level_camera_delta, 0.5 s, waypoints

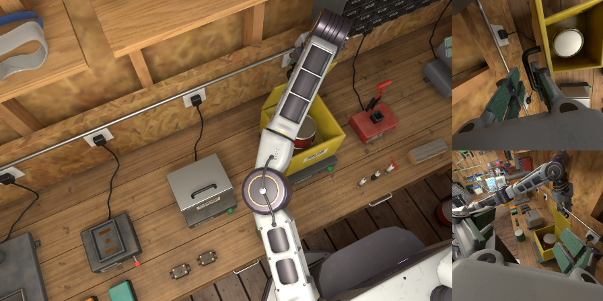R 513 692 520, -91 35 -22, -5 44 90, 112. L 187 881 657, -14 95 28, 40 32 -86, 25. Camera 1308, -3 92 40, 100 3 0

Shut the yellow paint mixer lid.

R500500500500500500501 L507515487500500500483
